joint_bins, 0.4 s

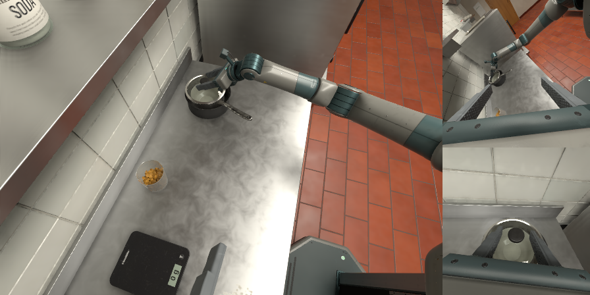R joints 47 45 -27 70 -143 53 18, 854 -580 143, 77 -16 -61, -20 -98 1, 70. L joints 72 36 -29 113 -69 85 -42, 522 77 479, 0 -85 -53, -87 26 -43, 128. Torso joints 821. Camera 567 73 833, 15 -46 -87, -95 -30 -1

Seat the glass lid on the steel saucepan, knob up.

126 132 130 139 128 135 133 152 128 128 128 128 128 128 128 255 128
